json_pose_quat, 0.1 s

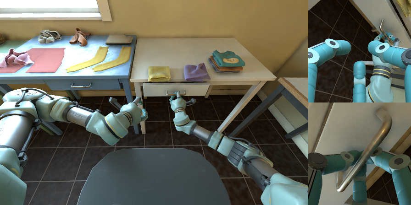R 681 -147 716, 99 0 -11, -11 0 -99, 0, tips 0 -6 142, 4 4 143, -5 3 143. L 473 66 833, 79 -24 -57, 55 -16 82, 27, tips 0 21 146, 19 -11 146, -19 -11 147. Base. Head 0 49. Camera 107 0 1293, 66 0 -76, 0 -100 0
{"right": {"position": [0.681, -0.147, 0.716], "rotation": [0.471, -0.526, 0.527, -0.473], "gripper": 0.000, "thumb": [0.000, -0.006, 0.142], "index": [0.004, 0.004, 0.143], "middle": [-0.005, 0.003, 0.143]}, "left": {"position": [0.473, 0.066, 0.833], "rotation": [0.372, 0.711, 0.530, 0.275], "gripper": 0.027, "thumb": [0.000, 0.021, 0.146], "index": [0.019, -0.011, 0.146], "middle": [-0.019, -0.011, 0.147]}, "base": [0.000, 0.000, 0.000], "head": [-0.001, 0.850]}

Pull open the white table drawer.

{"right": {"position": [0.673, -0.146, 0.719], "rotation": [0.472, -0.526, 0.526, -0.473], "gripper": 0.028, "thumb": [0.000, 0.013, 0.128], "index": [-0.023, -0.014, 0.116], "middle": [0.023, -0.013, 0.117]}, "left": {"position": [0.472, 0.066, 0.833], "rotation": [0.372, 0.711, 0.529, 0.276]}, "head": [-0.001, 0.848]}
